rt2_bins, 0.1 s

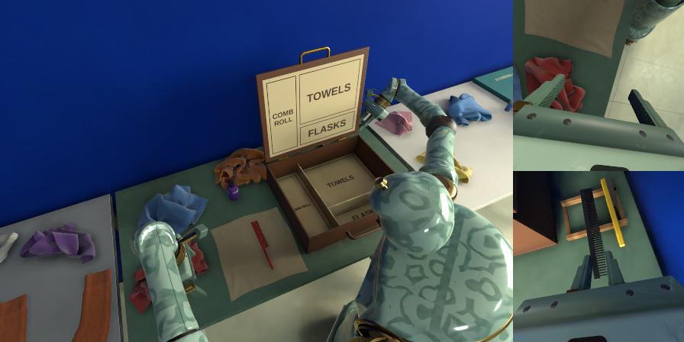R 456 -650 53, 40 51 -76, 79 -61 0, 23. L 580 275 176, -16 -16 -97, -82 57 4, 110. Base. Camera 252 423 924, 39 -53 -75, -84 -55 -5

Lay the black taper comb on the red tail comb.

0 120 120 132 128 128 119 217 128 128 128 128 128 128 0 128 128 128
